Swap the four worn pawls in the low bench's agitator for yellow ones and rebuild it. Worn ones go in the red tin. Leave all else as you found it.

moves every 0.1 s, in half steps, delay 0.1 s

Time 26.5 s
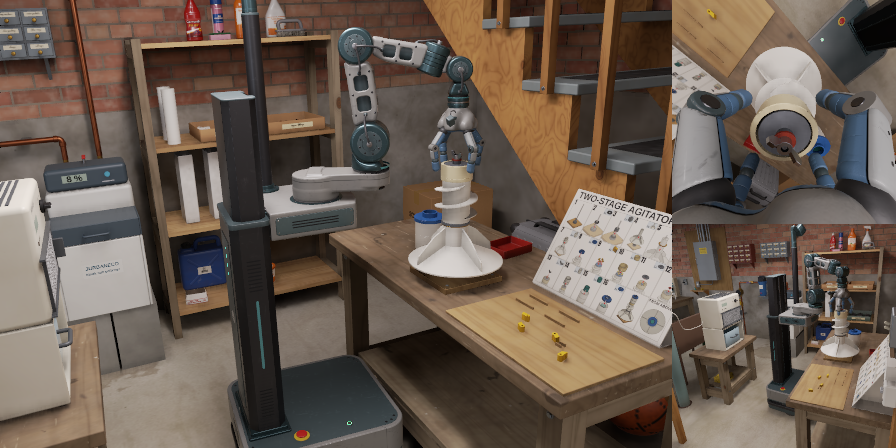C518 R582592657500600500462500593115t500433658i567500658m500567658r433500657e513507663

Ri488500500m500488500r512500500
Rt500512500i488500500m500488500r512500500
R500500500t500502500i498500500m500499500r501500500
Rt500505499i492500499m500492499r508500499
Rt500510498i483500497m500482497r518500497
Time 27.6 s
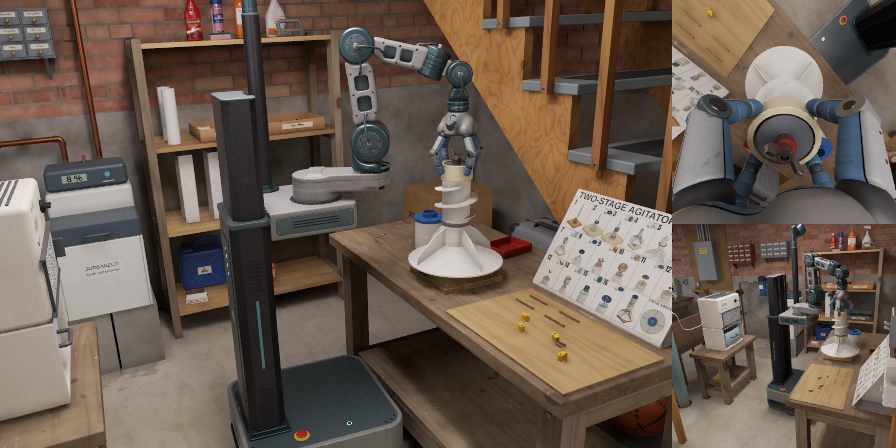C518 R582593657500600500462500593083t500450657i551500657m500552657r449500657e513507663

R498474501
R500458500
R500438500
R500424500
R500430500
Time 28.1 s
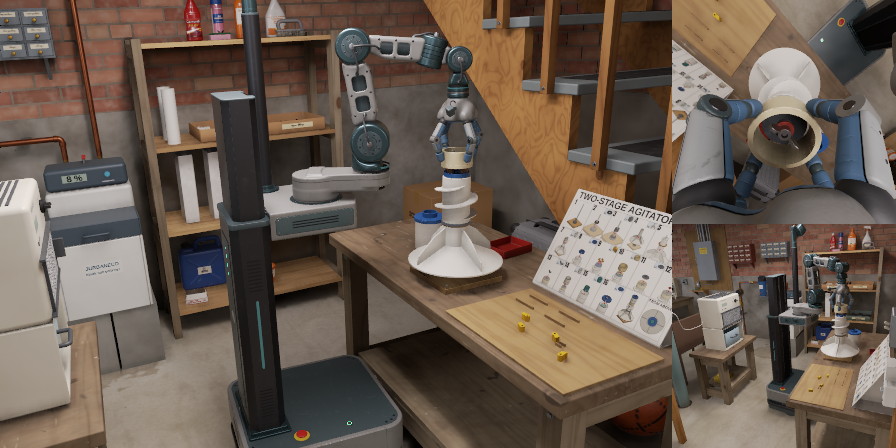C518 R582580657500600500462500593083t500450657i551500657m500552657r449500657e510508663

R500446500
R500464500
R502480499
R500492500
hold
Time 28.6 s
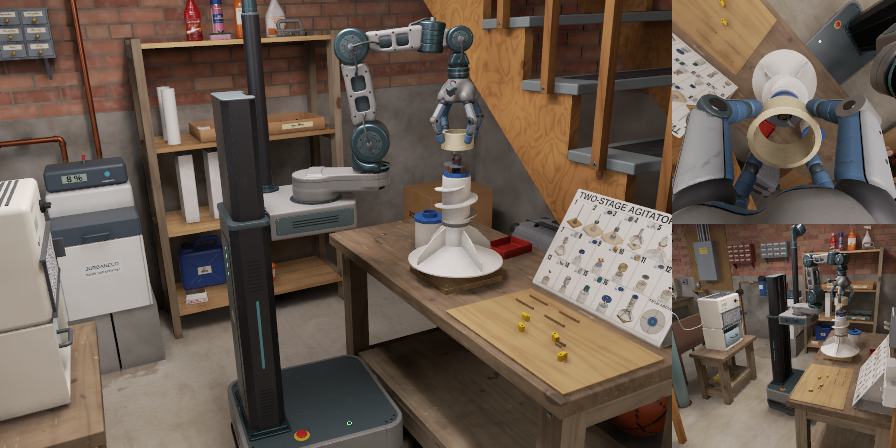C518 R582571657500600500462500593083t500450657i551500657m500552657r449500657e510508663

hold
R503488514
R507480533
R515482560
R521490580
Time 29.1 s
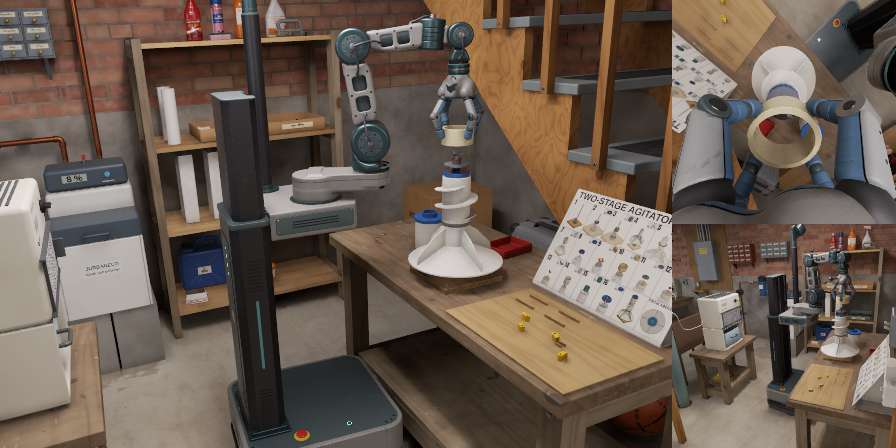C518 R583568664500600500462500593083t500450657i551500657m500552657r449500657e511508665

R525514591
R527536592
R527554588
R528566580
R527574574
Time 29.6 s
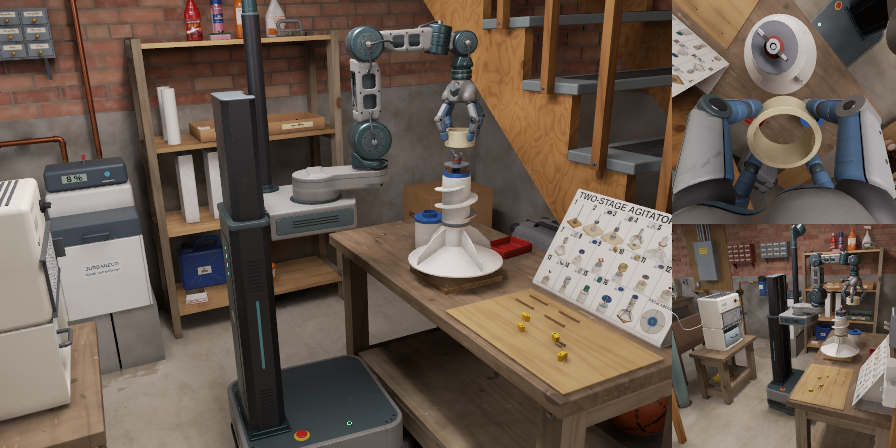C518 R590578688499600499462500593083t500450657i551500657m500552657r449500657e521507673

R527576570
R526580568
R526584564
R525586559
R525586559
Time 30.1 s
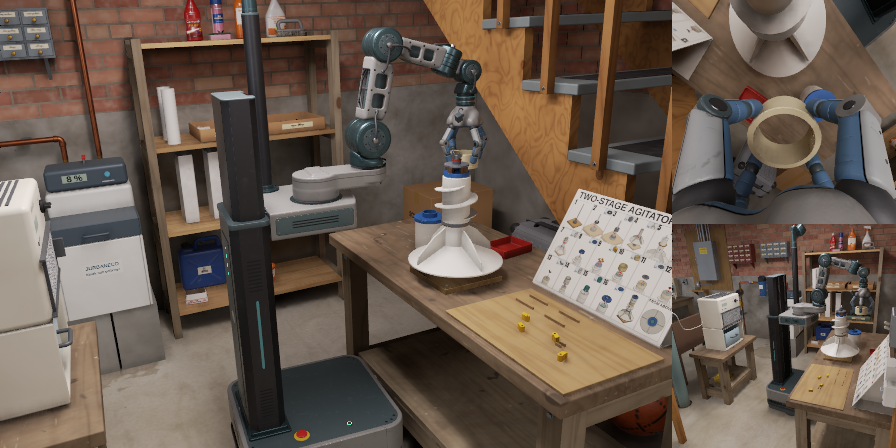C518 R597600706499600499462500593083t500450657i551500657m500552657r449500657e535509683

R524586557
R524588557
R524590553
R524592553
R523592551
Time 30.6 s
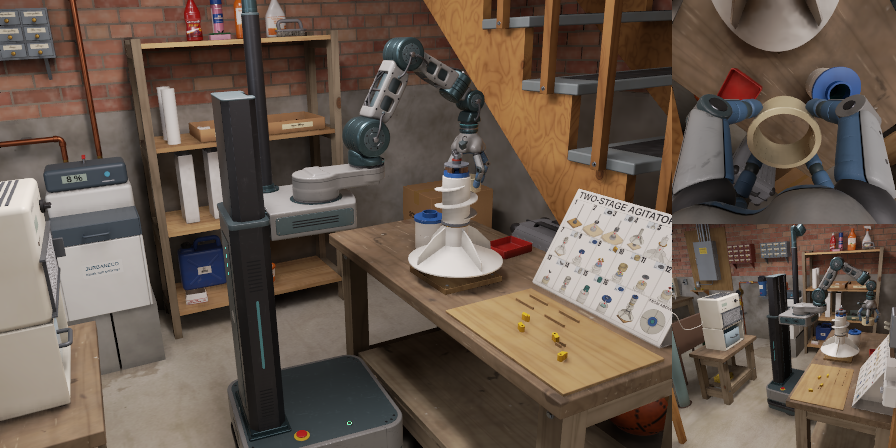C518 R604624721499600499462500593083t500450657i551500657m500552657r449500657e551518696

R523592551
R524592548
R524592548
R524594548
R523592547
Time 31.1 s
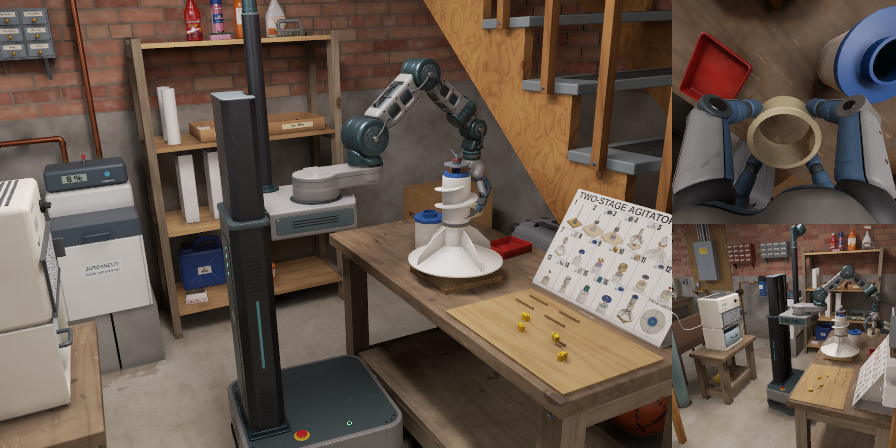C518 R610650735499600499462500593083t500450657i551500657m500552657r448500657e564535709

R520588537
R514578526
R508562511
R504548503
R503530501
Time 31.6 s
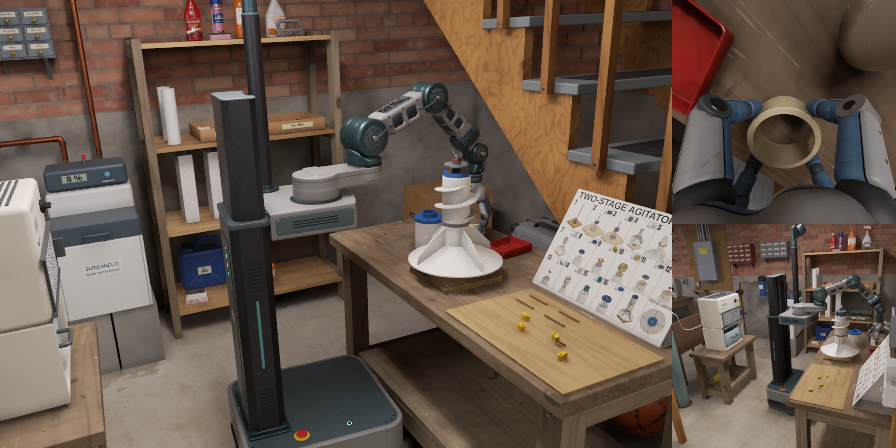C518 R613668741499600499462500593083t500450657i551500657m500552657r448500657e569550715

R502516499t500512498i480500495m500479495r521500495
Rt500504500i493500499m500493499r507500499
Rt500499500i501500500m500501500r499500500
R500498500t500497500i503500500m500503500r497500500
Rt500495500i505500500m500505500r495500500
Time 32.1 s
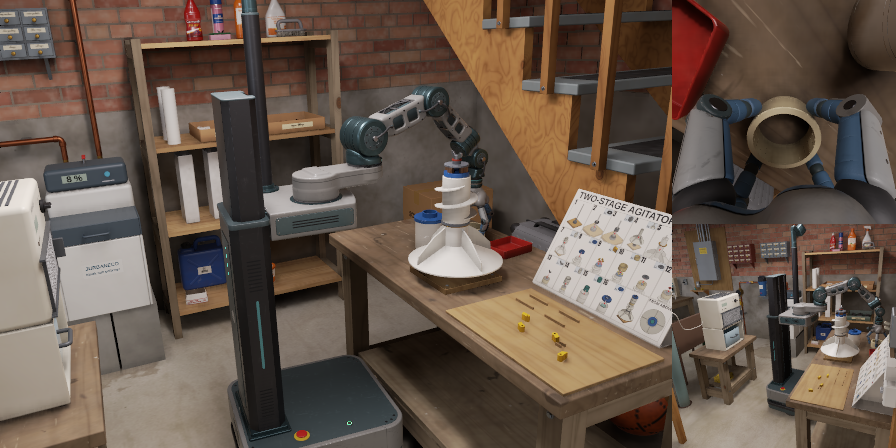C518 R613671741500600500462500593088t500447657i553500657m500554657r446500657e571553715

Rt500484500i516500500m500515500r485500500
Rt500486500i514500500m500513500r487500500
Rt500492500i509500500m500508500r491500500
Rr497500500
R500496500
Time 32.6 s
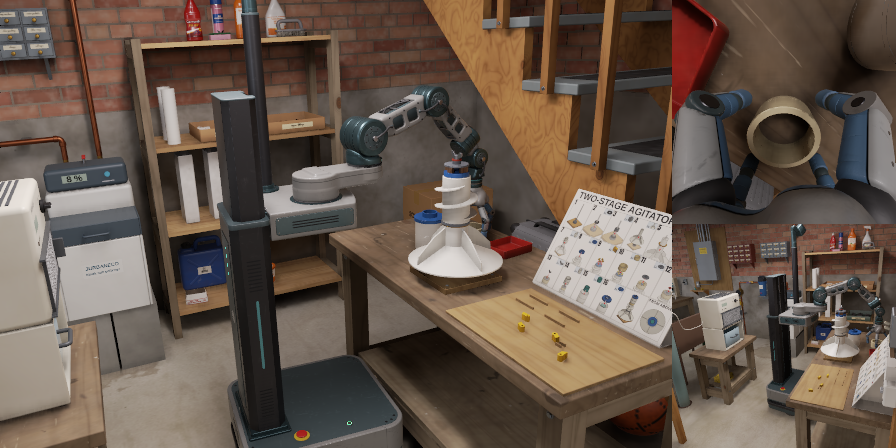C518 R613671741500600500462500593115t500433657i567500657m500567658r433500657e570553715

R500482500
R499462498
R500436491500508500500
R498416483500518500500
R495404471500532500500
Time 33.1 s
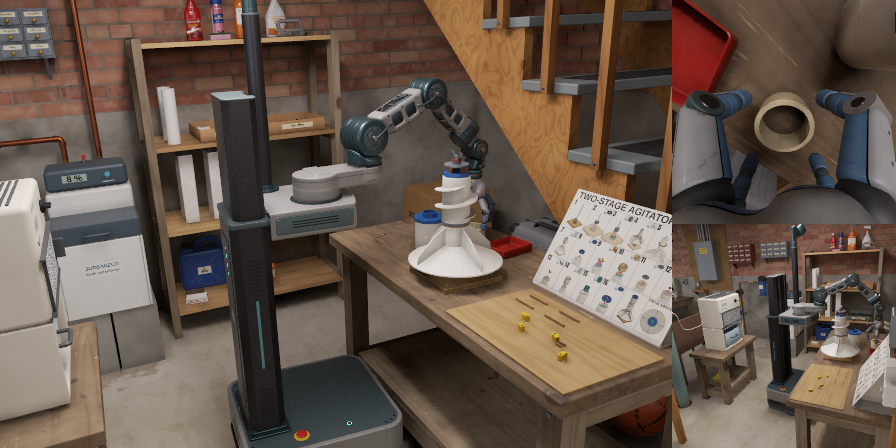C518 R613658739501600500468500595115t500433657i567500657m500567658r433500658e567543713

R494402460499542503500
R495404453499548503500
R494404451499550503500e459438466
R491404450498552501500
R488406449498552501500
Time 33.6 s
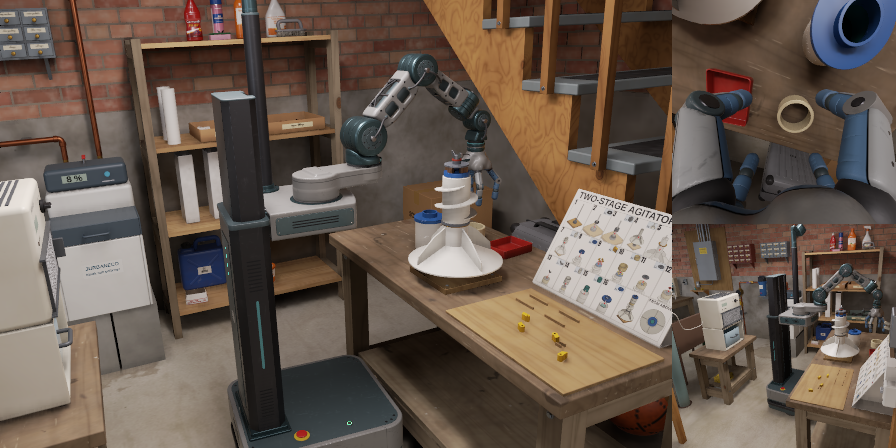C518 R611632727501600500511500599115t500433657i567500657m500567658r433500658e557525703

R488408445501554502500
R486410441501554502500
R484410441499554503500
R481412440499554503500
R482416437499556503500
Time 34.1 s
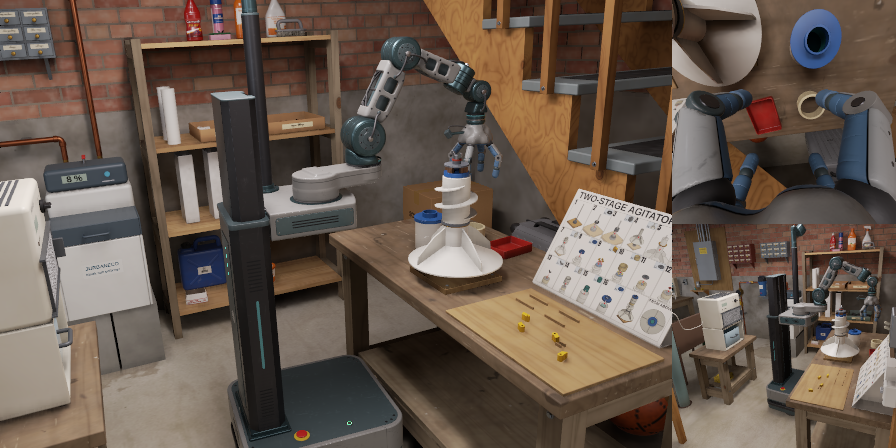C518 R607607712501600501558499582115t500433657i567500657m500567658r433500658e543513692

R480418434499556503500t500507500i494500500m500494500r506500500
R475420429499556503500t500513500i488500500m500488500r512500500
R473424426498558501500t500512500i488500500m500488500r512500500
R470430423498558501500t500512500i488500500m500488500r512500500
R467434422501558502500t500512500i488500500m500488500r512500500
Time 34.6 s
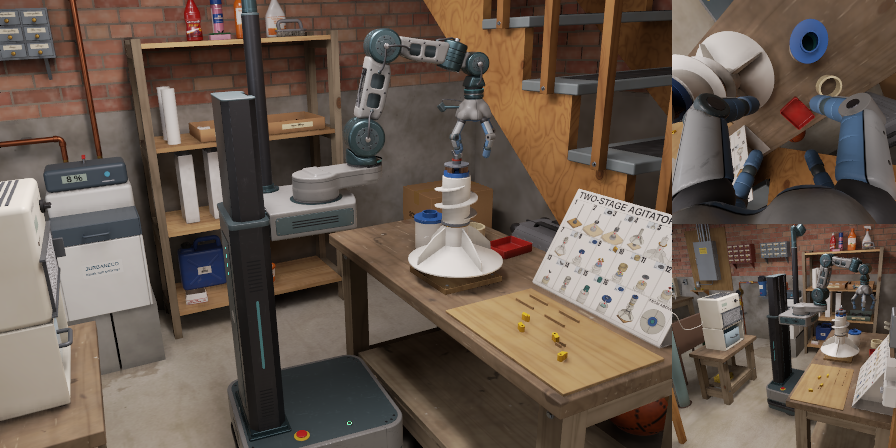C518 R600586693501600500591499541088t500447657i554500658m500555658r445500658e529508684

R464440417501558502500t500512500i488500500m500488500r512500500
R462446414499558503500t500512500i488500500m500488500r512500500
R457456412499558503500t500512500i488500500m500487500r513500500
R454464411499556503500t500510500i488500500m500487500r513500500
R455472413498552501500t500505500i495500500m500494500r506500500
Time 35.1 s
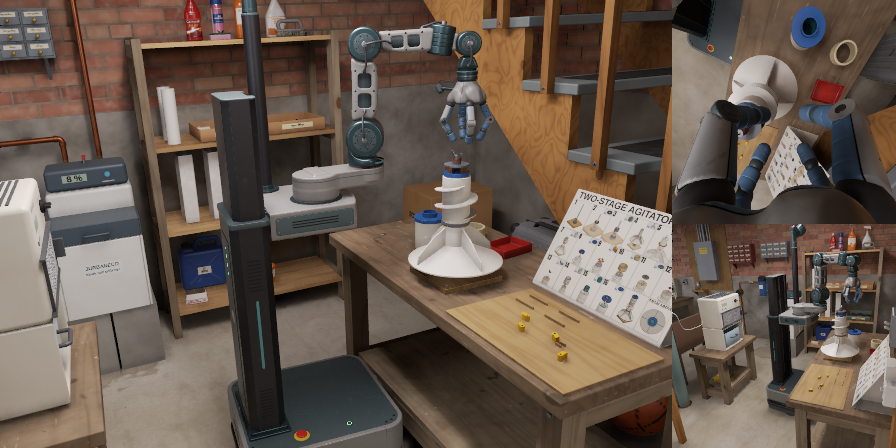C518 R590574673501600500600499494054t500465657i538500658m500538658r462500658e519507680

R458482423498544501500t500503500i495500500m500495500r506500500
R468498442501532502500t500503499i495500498m500495498r505500498
R480510463501520502500t500508497i487500495m500487495r513500495
R490514482498510501500t500502500i497500499m500496499r504500499
R497510495t500504499i493500498m500493498r508500498
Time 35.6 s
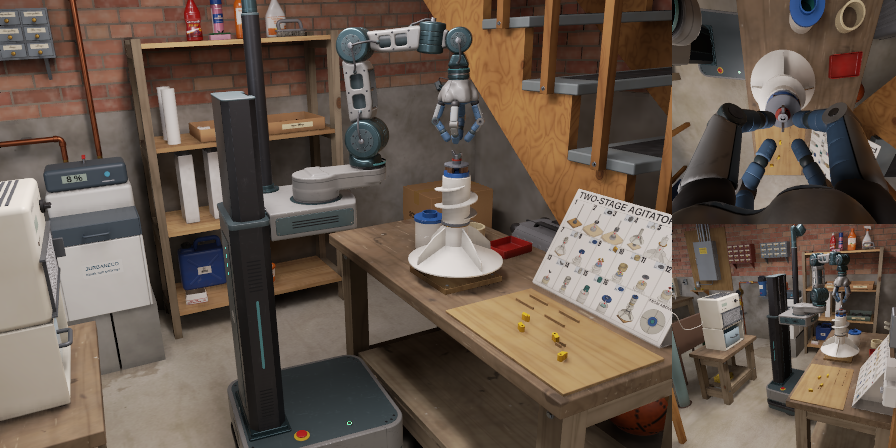C518 R582573657500600500593500464032t500474656i526500655m500525655r475500655e512507679

Rt500496502i505500503m500506503r495500503
hold
Rm500506502
hold
hold
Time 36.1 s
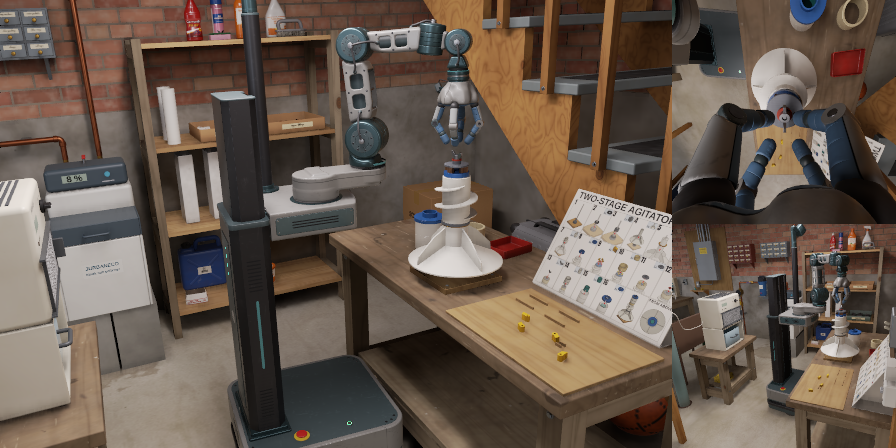C518 R582573657500600500593500464041t500470658i530500657m500530657r471500658e513507679

R501514502r499500500
R501528502
R501536502
R501538502
R500532500
